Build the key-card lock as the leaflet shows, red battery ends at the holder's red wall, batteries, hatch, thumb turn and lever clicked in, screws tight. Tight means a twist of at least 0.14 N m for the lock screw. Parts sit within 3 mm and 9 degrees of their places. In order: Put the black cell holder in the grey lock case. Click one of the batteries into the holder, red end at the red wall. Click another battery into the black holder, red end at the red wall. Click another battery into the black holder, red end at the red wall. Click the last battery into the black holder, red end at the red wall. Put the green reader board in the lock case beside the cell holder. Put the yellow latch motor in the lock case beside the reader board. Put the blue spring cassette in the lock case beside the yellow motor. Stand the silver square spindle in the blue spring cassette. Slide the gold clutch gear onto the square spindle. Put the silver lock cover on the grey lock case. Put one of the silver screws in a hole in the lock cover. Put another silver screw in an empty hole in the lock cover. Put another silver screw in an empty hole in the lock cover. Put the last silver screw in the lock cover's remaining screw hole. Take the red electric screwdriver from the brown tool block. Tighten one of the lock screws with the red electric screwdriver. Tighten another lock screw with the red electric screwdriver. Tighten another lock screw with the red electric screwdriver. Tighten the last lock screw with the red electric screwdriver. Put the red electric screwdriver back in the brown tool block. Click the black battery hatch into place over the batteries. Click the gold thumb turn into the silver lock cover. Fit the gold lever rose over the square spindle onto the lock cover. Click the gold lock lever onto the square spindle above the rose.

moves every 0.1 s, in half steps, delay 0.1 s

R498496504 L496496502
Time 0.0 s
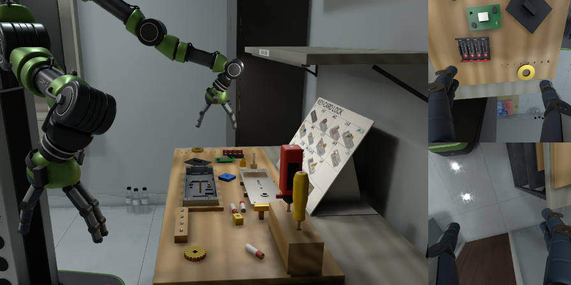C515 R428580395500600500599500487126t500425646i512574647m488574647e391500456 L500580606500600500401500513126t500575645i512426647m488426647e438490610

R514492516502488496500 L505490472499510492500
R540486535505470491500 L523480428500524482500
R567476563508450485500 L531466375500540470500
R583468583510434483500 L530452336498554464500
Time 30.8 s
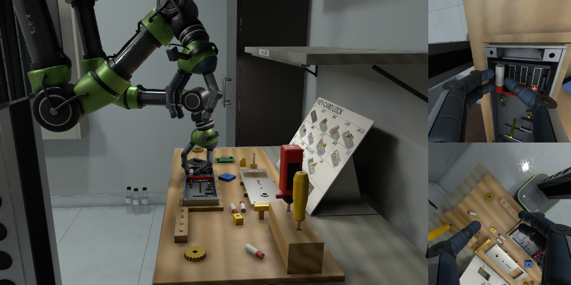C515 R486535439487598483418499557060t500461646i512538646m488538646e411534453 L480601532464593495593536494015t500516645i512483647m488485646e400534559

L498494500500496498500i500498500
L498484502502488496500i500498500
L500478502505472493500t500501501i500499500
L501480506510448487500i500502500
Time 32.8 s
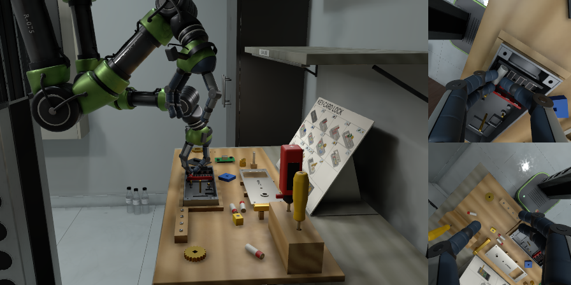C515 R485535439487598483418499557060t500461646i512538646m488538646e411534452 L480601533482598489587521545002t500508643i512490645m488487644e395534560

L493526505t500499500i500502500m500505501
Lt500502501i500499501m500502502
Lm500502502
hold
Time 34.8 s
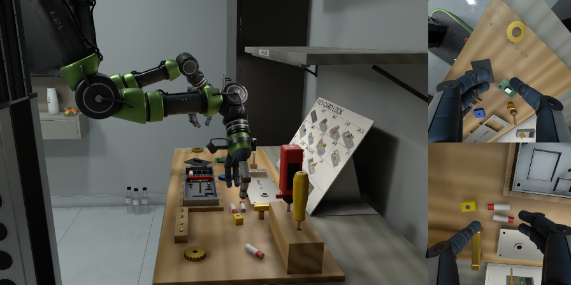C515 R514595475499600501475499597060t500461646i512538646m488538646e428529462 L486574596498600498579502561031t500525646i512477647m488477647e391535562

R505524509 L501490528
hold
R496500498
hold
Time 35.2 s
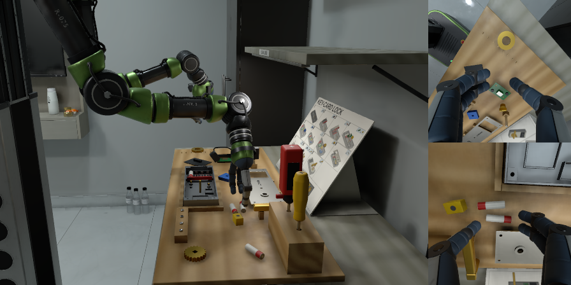C515 R516599477500600502480498598060t500461646i512538646m488538646e432527464 L487572602499600500579501562031t500525646i512477647m488477647e393535562

hold
hold
L500500498
L500500496
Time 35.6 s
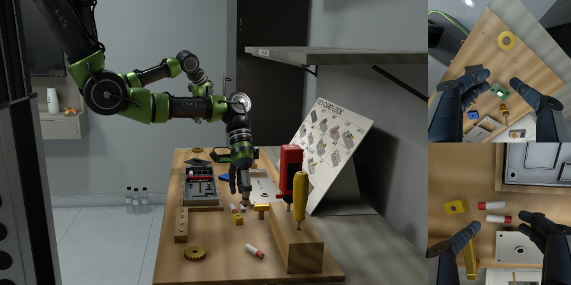C515 R516599477500600502480498598060t500461646i512538646m488538646e432527464 L487572602499600500579501562031t500525646i512477647m488477647e393535562

hold
hold
hold
R498512498
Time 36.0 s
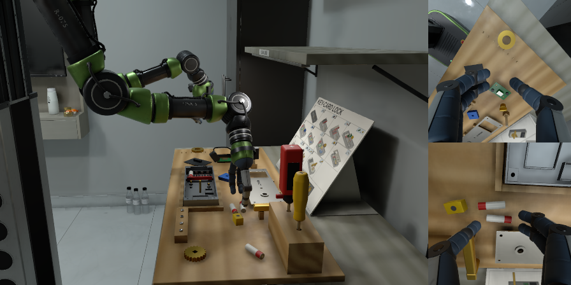C515 R516599477500600502480498598060t500461646i512538646m488538646e432527464 L487572601499600500579501562031t500525646i512477647m488477647e394535562

R498524498
R498532498
R498530498
R498524498
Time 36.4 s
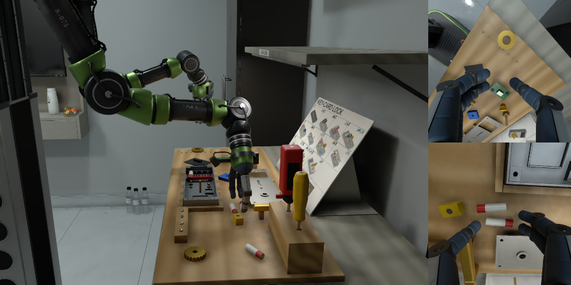C515 R516603477500600502480498598060t500461646i512538646m488538646e433526464 L487572601499600500579501562031t500525646i512477647m488477647e394535562

R498514498
hold
R498500500
hold
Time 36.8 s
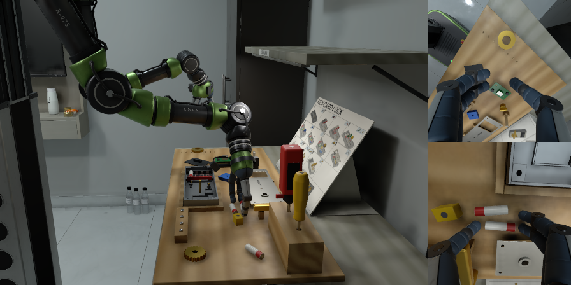C515 R516606476500600502480498598060t500461646i512538646m488538646e434526464 L487572601499600500579501562031t500525646i512477647m488477647e394535562

hold
Rt500505500i500495500m500495500
hold
Rt500505500i500495500
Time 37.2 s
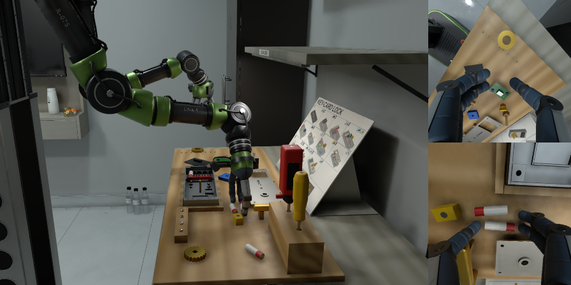C515 R516606477500600502480498598057t500462646i512536646m488536646e434526465 L487572601499600500579501562031t500525646i512477647m488477647e394535562

Rt500505500i500495500m500495500
Rt500505500i500495500m500495500
Rt500505500i500495500m500495500
Rt500505500i500495500m500495500
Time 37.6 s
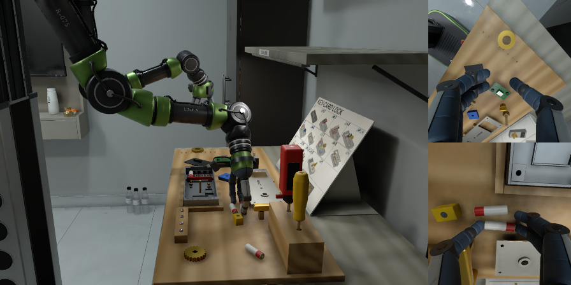C515 R516606477500600502480498598046t500468646i512531647m488531647e434526465 L487572601499600500579501562031t500525646i512477647m488477647e394535562

Rt500500499i500495500m500501500
Ri500495500
Ri500495500
Ri500495500
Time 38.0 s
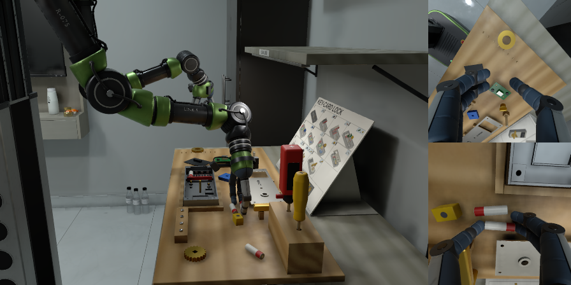C515 R516606477500600502480498598044t500468645i512525647m488532647e434526465 L487572601499600500579501562031t500525646i512477647m488477647e394535562

Rt500500501i500495500
Ri500495500
Ri500495500
Ri500495500
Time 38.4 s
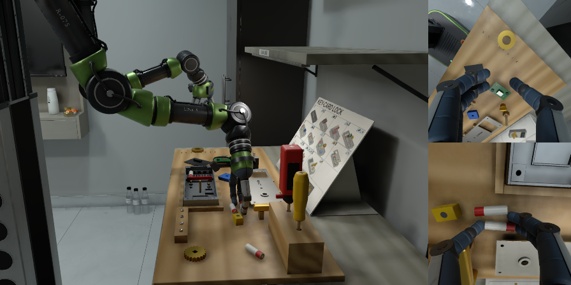C515 R516606477500600502480498598041t500467646i512520647m488532647e434526465 L487572601499600500579501562031t500525646i512477647m488477647e394535562

Ri500495500
Ri500495500
Ri500495500
Ri500495500
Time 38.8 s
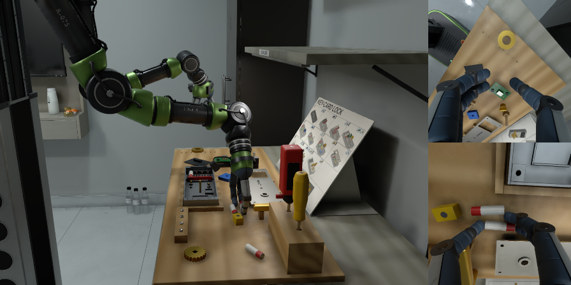C515 R516606477500600502480498598039t500467646i512514647m488532647e434526465 L487572601499600500579501562031t500525646i512477647m488477647e394535562

Ri500495500
Ri500495500
Ri500495500
Ri500494500
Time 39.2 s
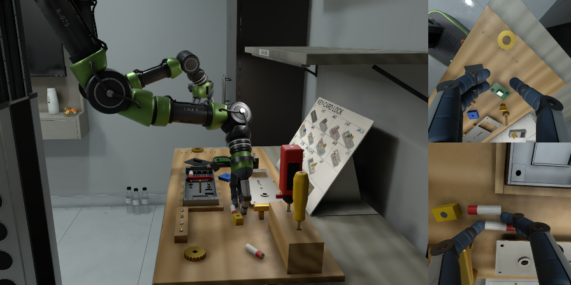C515 R516606477500600502480498598036t500467646i512509647m488532647e434526465 L487572601499600500579501562031t500525646i512477647m488477647e394535562

Rt500505499i500498499m500497500
Rt500509498i500496497m500494499
Rt500512497i500495496m500491498
Rm500491498
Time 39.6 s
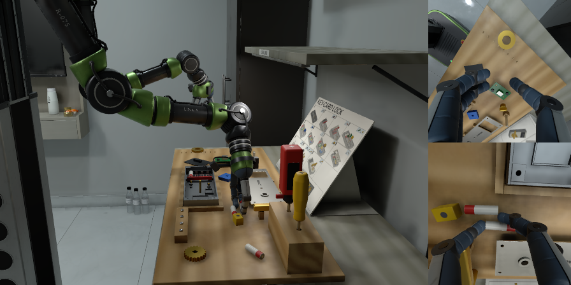C515 R516606477500600502480498598030t500471645i512504645m488532647e434526465 L487572601499600500579501562031t500525646i512477647m488477647e394535562

Rt500509498i500496499m500488498
hold
Ri500498500
Rm500487497
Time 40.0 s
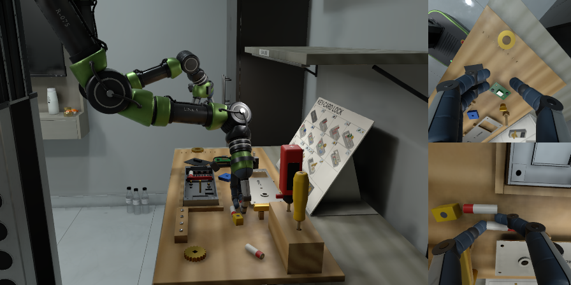C515 R516606477500600502480498598027t500472645i512501644m488532647e434526465 L487572601499600500579501562031t500525646i512477647m488477647e394535562

hold
hold
R494468503501512492500
R488440513504530482500
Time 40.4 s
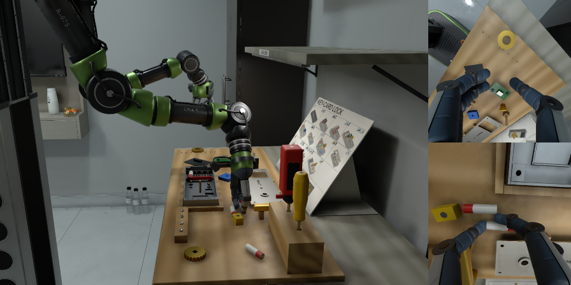C515 R516606477500600502480498598027t500472645i512500644m488532647e434526465 L487572601499600500579501562031t500525646i512477647m488477647e394535562

R478428530511560475500
R466438546520584472500
R460454560527598473500
R458468565533602474500
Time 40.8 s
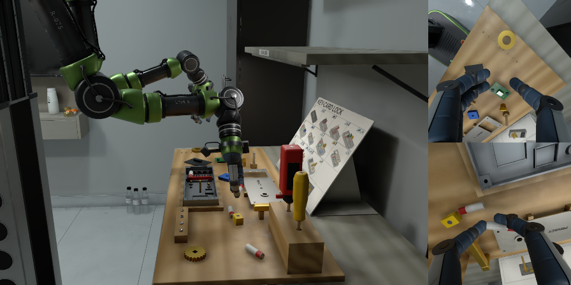C515 R513595482516598507516491598027t500472645i512500644m488532647e427529463 L487572601499600500579501562031t500525646i512477647m488477647e394535562

R458480565541600479500
R458488565546600483500
R458492567549600496500
R457496571549602508500
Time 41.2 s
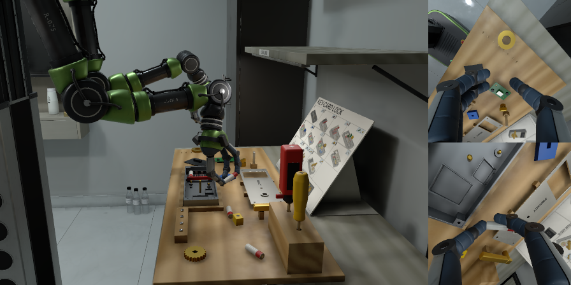C515 R506591494535593514565465568027t500472645i512500644m488532647e420531462 L487573601499600500579501562031t500525646i512477647m488477647e394535562

R459498572546602522500
R461498572543600529500
R463500572534600536500
R463500572527600542500
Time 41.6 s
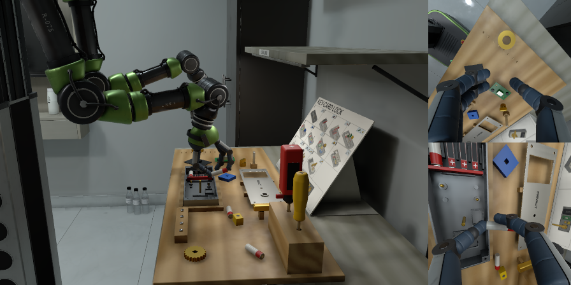C515 R499591506534593516593464508027t500472645i512500644m488532647e418532462 L487572601499600500579501562031t500525646i512477647m488477647e394535562

R463500570517598544500
R465502570509598545500
R465504570501600540500
R463506570496602536500
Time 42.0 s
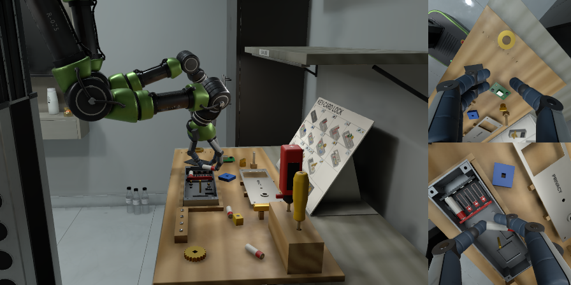C515 R493591518517598508587489451027t500472645i512500644m488532647e422530464 L487572601499600500579501562031t500525646i512477647m488477647e394535562

R461510568495604528500
R464518564496600520500
R470534551497582512500
R478546534497560508500
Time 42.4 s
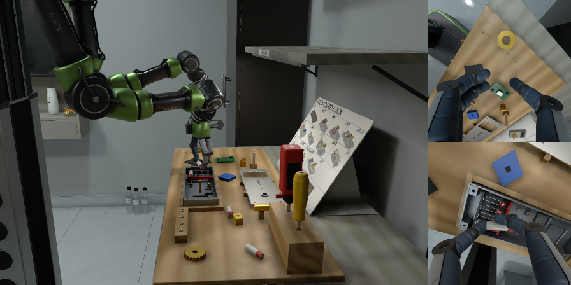C515 R487594530503600498544497410027t500472645i512500644m488532647e421530467 L487573601499600500579501562031t500525646i512477647m488477647e394535562

R488538517498534504500
hold
hold
R498500498
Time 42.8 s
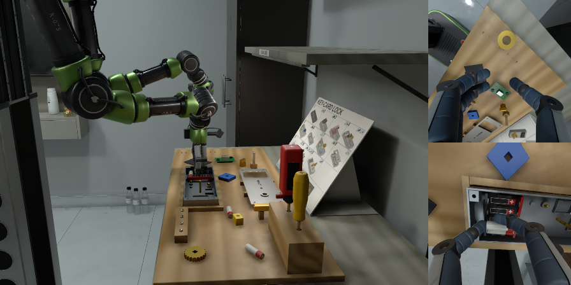C515 R485600534500600496525497403027t500472645i512500644m488532647e420530468 L487573601499600500579501562031t500525646i512477647m488477647e394535562

R498500498502500498500
hold
R498498498
hold
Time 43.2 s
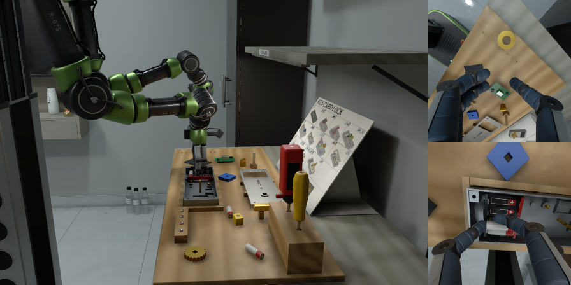C515 R485600534500600497525497403027t500472645i512500644m488532647e419530468 L487572601499600500579501562031t500525646i512477647m488477647e394535562

R496500498498500500500
R494502497498498500500
R494506499
R496508500
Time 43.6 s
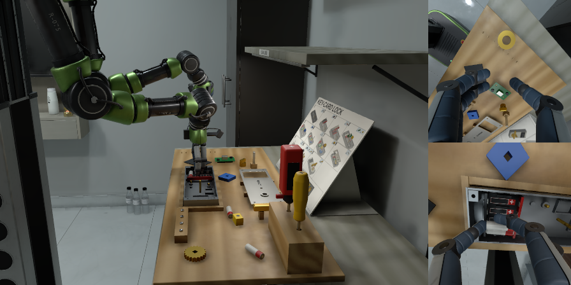C515 R484600533501600497525497403027t500472645i512500644m488532647e419530468 L487573601499600500579501562031t500525646i512477647m488477647e394535562

hold
R498502498
hold
hold
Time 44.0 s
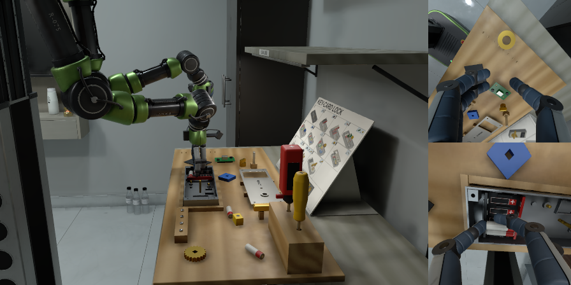C515 R484601533501600496526496403027t500472645i512500644m488532646e420530468 L487572601499600500579501562031t500525646i512477647m488477647e394535562

Rt500504500m500493499
Rt500501500m500500501
Rt500499500i500502500m500502500
Rt500498500i500503500m500503500
